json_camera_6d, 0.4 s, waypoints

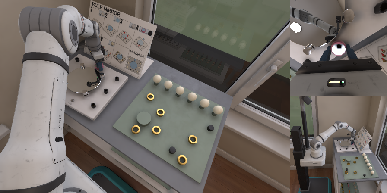R -266 -180 856, -8 55 83, -49 -75 45, 49. Base. Camera 671, 8 -56 -82
{"arm": {"position": [-0.266, -0.180, 0.856], "rotation": [-0.869, 0.369, -0.331, -0.489, -0.746, 0.452], "gripper": 0.049}, "base": [0.000, 0.000, 0.000]}

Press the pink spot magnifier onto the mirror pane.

{"arm": {"position": [-0.266, -0.181, 0.855], "rotation": [-0.869, 0.369, -0.330, -0.489, -0.746, 0.453], "gripper": 0.060}, "base": [0.000, 0.000, 0.000]}
